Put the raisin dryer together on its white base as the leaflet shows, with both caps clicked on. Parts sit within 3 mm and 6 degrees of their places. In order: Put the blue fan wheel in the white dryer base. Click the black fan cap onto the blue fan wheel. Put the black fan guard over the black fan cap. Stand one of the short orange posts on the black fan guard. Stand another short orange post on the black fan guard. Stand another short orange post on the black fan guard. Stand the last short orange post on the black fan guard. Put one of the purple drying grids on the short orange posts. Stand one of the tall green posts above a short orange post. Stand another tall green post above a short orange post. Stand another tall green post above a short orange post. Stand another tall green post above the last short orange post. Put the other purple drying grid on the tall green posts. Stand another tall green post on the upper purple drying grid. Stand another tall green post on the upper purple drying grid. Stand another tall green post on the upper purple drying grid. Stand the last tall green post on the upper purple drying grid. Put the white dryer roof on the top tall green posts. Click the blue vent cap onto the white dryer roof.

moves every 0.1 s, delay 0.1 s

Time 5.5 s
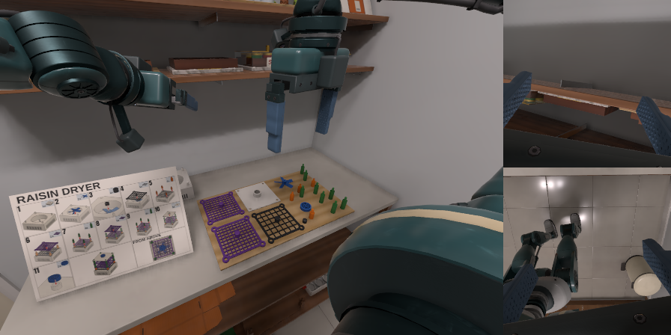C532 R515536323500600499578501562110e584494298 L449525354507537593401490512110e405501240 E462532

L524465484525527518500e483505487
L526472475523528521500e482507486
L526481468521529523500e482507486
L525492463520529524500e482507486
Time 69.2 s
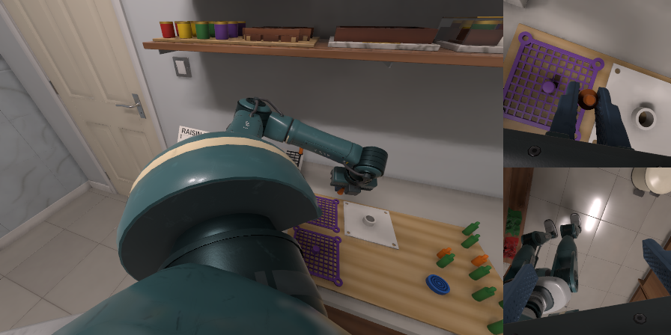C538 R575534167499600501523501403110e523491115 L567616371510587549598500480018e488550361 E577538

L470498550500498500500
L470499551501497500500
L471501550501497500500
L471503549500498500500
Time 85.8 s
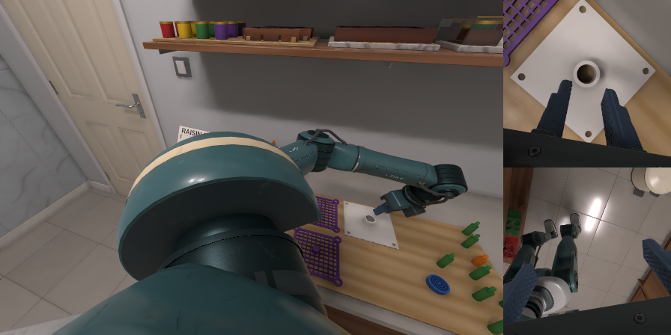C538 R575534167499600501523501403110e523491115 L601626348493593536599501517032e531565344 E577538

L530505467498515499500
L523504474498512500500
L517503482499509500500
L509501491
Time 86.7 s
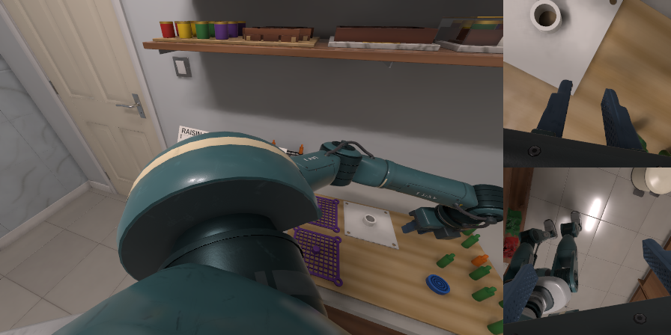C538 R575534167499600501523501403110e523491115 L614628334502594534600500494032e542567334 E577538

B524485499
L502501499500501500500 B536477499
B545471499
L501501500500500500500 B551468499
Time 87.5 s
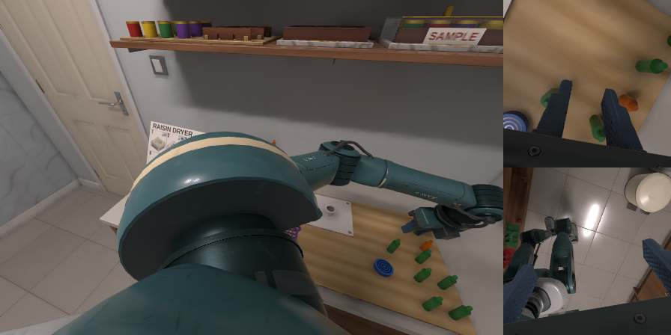C538 R575534167499600501523501403110e525491115 L614628334502594534600500494032e543567334 E577538

B527483499
B514492500
hold
hold
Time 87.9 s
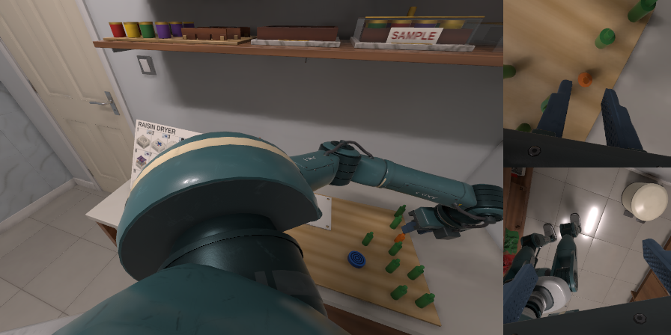C538 R575534167499600501523501403110e522491116 L614629334502594534600500494032e540567335 E577538

hold
hold
hold
hold
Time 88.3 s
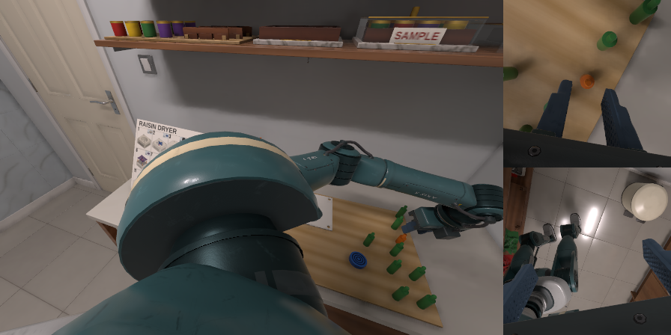C538 R575534167499600501523501403110e522491115 L614628334502594534600500494032e541567335 E577538

hold
hold
L500501500
L500507502
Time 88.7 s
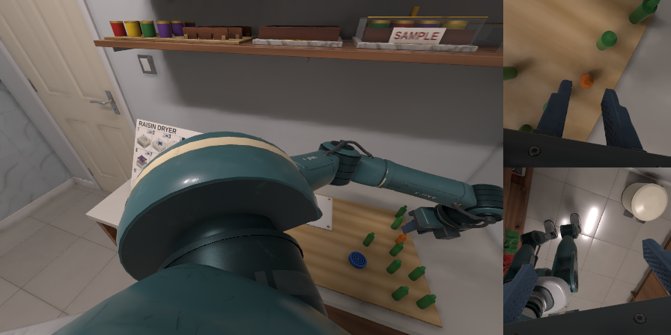C538 R575534167499600501523501403110e523491115 L614628334502594534600500494032e541567334 E577538

L500515505
L500522507
L501526507
L501525504
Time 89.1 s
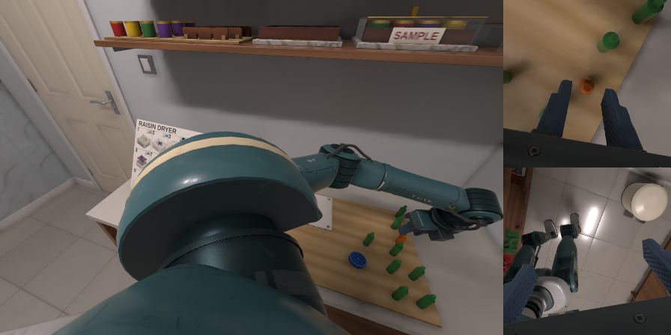C538 R575534167499600501523501403110e523491115 L614634336502594534600500494032e541569334 E577538

L500523501
L500518500
L500513501
L500507500
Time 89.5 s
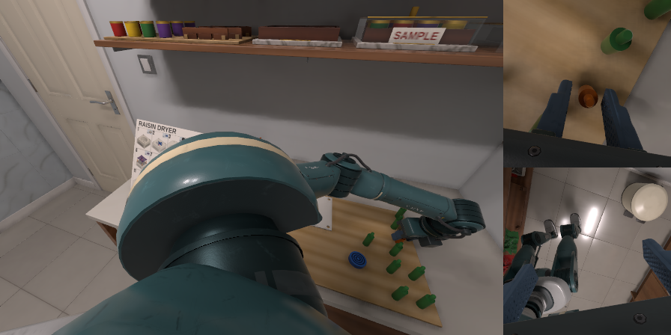C538 R575534167499600501523501403110e523491115 L614644337502594534600500494032e542573330 E577538

hold
L500500500
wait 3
L500500500500499500468
hold
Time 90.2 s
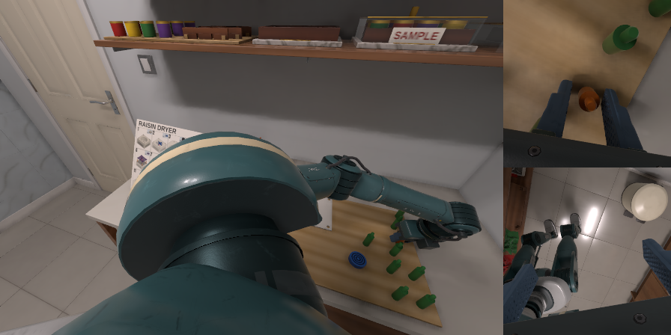C538 R575534167499600501523501403110e523491115 L614645337502594534600500494032e542573330 E577538

L500500500500500500500
hold
L500500500
hold
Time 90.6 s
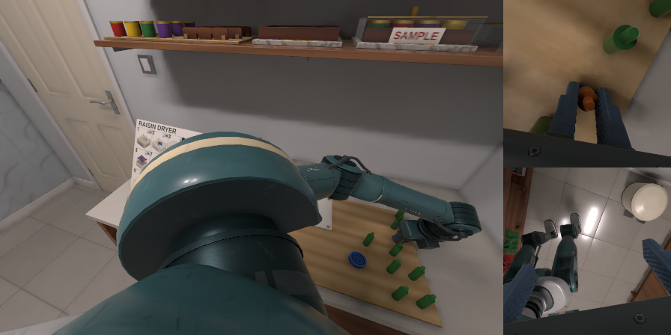C538 R575534167499600501523501403110e523491115 L614645337502594534600500494018e542573330 E577538

L499495500
L498485501
L489479508500499500500
L474481518500497500500
L461484526500496500500
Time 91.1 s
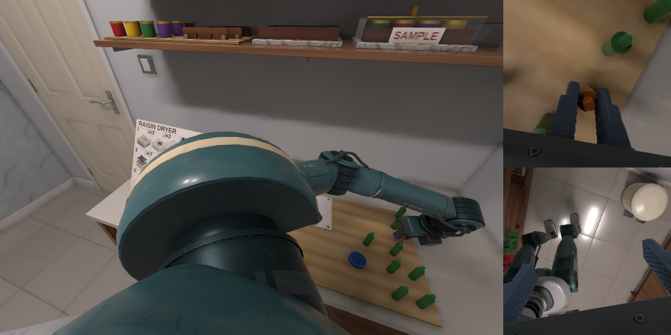C538 R575534167499600501523501403110e522491115 L611639339502594535600500495018e537570337 E577538

L455485529499495501500
L453484530499495501500
L453484530500495501500
L453484530500495501500
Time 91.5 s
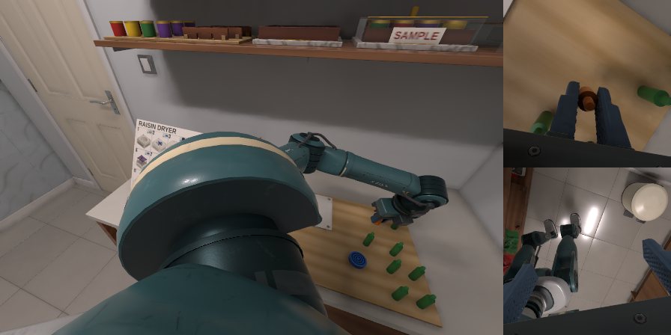C538 R575534167499600501523501403110e523491115 L593632351500594534600499502018e519566351 E577538

L453484530500495500500
L453484531500495500500
L454484530500496501500
L454484531500496501500
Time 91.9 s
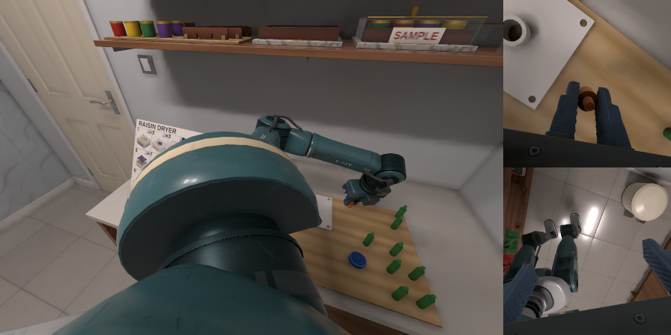C538 R575534167499600501523501403110e523491115 L573626363498594534600499509018e500559359 E577538

L454485531500495500500
L454487530500495500500
L453489530499495500500
L453490531499495500500
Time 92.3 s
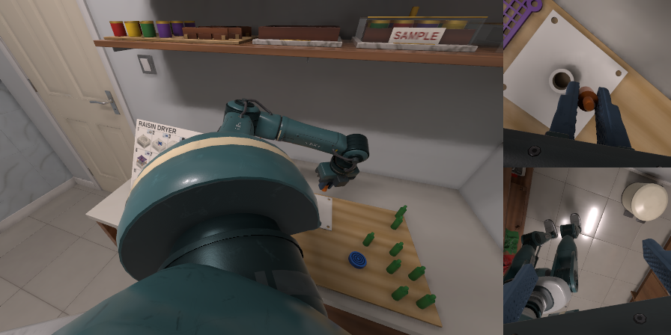C538 R575534167499600501523501403110e523491115 L556620374495594534599499514018e485552361 E577538

L452492532500495500500
L452494531500495501500
L452496531500495501500
L452497531500495500500e468483490
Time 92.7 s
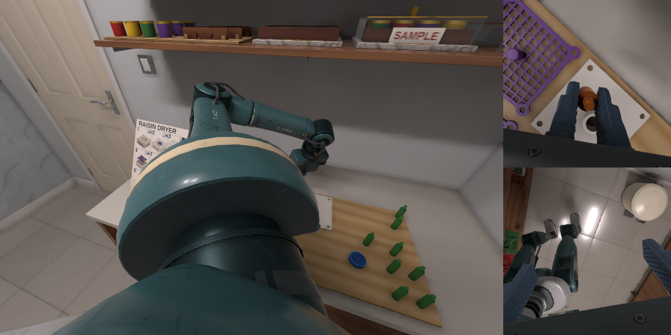C538 R575534167499600501523501403110e523491115 L533616388492594533598500522018e466540358 E577538

L452499532500495500500e471484489
L453501531500495500500
L451503532501495501500
L452504532501495500500
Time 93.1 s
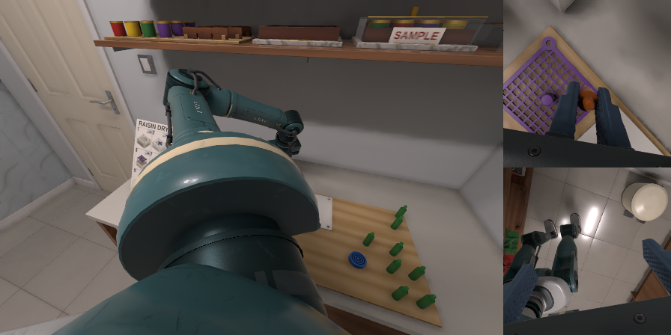C538 R575534167499600501523501403110e523491115 L513616401490594533596500529018e456533353 E577538

L452505531500496500500
L452505531500496500500
L452505531500495500500e492499496
L452505531500495500500e494501497
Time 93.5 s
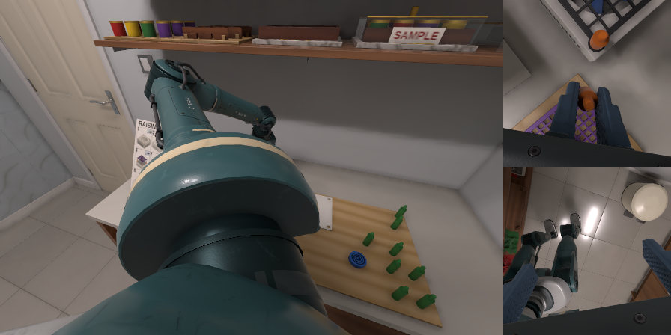C538 R575534167499600501523501403110e523491115 L495618412488594532594500534018e452530351 E577538

L453505531501495500500e496505499
L454505531501495500500
L456505529500495500500
L463504524500496500500
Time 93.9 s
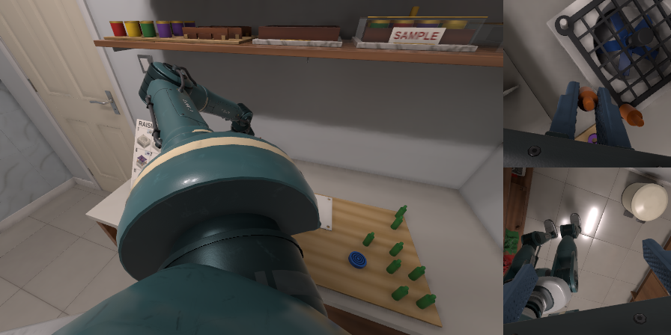C538 R575534167499600501523501403110e523491115 L473620427486594531591500542018e451533351 E577538

L472502519
L483501512501499500500
hold
hold
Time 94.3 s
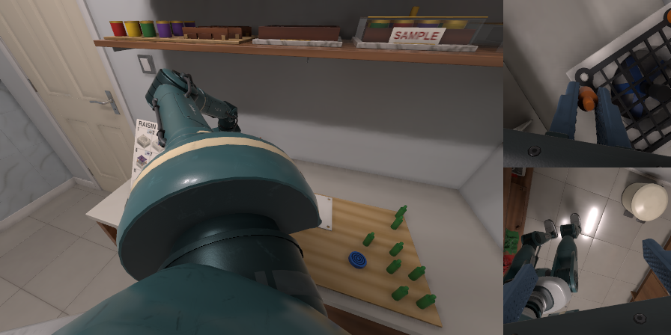C538 R575534167499600501523501403110e523491115 L462621433485594531589500545018e452535352 E577538

hold
L500500500
L498501503
L495502509
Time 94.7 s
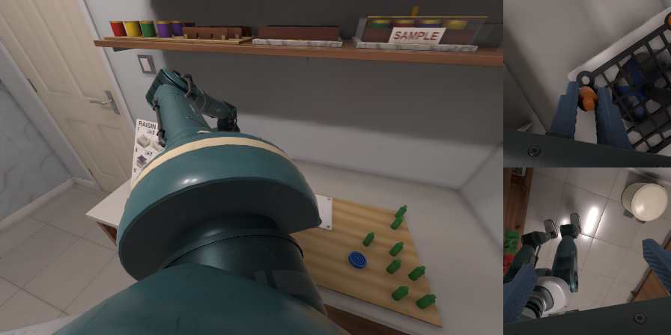C538 R575534167499600501523501403110e523491115 L462622434485594531589500545018e453536352 E577538

L495504510
L497508506
L500511502
L500511500
